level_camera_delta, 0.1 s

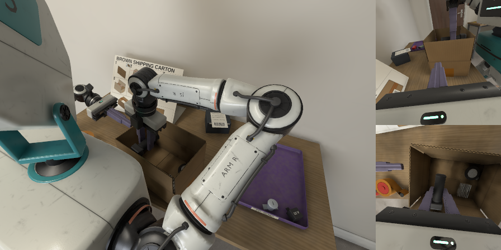R -136 475 423, -13 99 9, 81 16 -57, 31. L -235 507 559, 85 31 -42, -44 0 -90, 0. Base. Camera 642, 2 67 74, 100 -3 0

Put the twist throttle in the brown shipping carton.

R493560503503500504469 L500500500500500500501 B500500500
